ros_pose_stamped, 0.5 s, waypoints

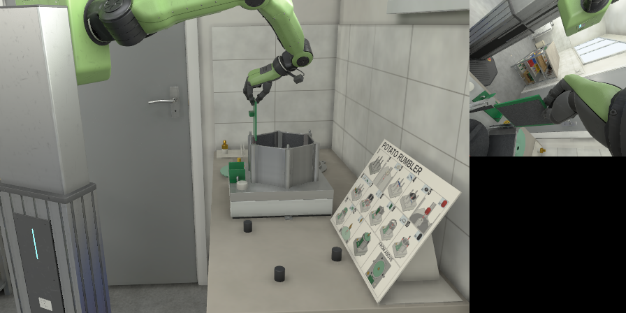R 429 -391 1118, 42 35 -84, -45 88 14, 0, tips 14 41 124, 24 53 126, 6 54 125, -10 43 56. Base. Camera -870 -908 1360, 87 40 -30, 41 -91 -2
pose: {position: {x: 0.4289, y: -0.3911, z: 1.1184}, orientation: {x: -0.207, y: 0.935, z: 0.131, w: 0.255}}
gripper: {position: 0.0000}
thumb: {thumb_x: 0.0144, thumb_y: 0.0408, thumb_z: 0.1236}
index: {index_x: 0.0241, index_y: 0.0529, index_z: 0.1257}
middle: {middle_x: 0.0064, middle_y: 0.0542, middle_z: 0.1250}
ring: {ring_x: -0.0099, ring_y: 0.0432, ring_z: 0.0557}
base: {forward: 0.0000, left: 0.0000, turn_left: 0.000}

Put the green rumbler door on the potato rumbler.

pose: {position: {x: 0.4285, y: -0.3810, z: 1.1164}, orientation: {x: -0.207, y: 0.934, z: 0.133, w: 0.258}}
thumb: {thumb_x: 0.0279, thumb_y: 0.0909, thumb_z: 0.0846}
index: {index_x: 0.0152, index_y: 0.0218, index_z: 0.1066}
middle: {middle_x: 0.0036, middle_y: 0.0253, middle_z: 0.1041}
ring: {ring_x: -0.0099, ring_y: 0.0433, ring_z: 0.0558}
